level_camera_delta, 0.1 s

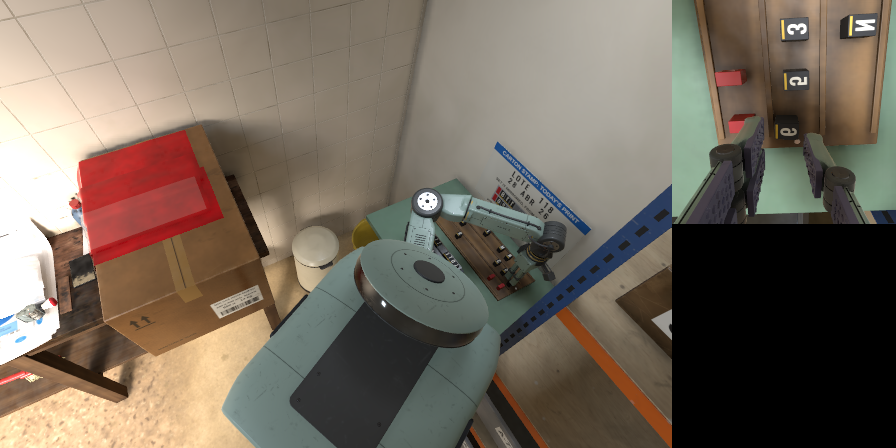R 618 1140 571, -1 100 0, 92 1 40, 30. Base. Camera 1209, 0 82 57, 100 0 0

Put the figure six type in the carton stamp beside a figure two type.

R502516500500500499500 B500500500
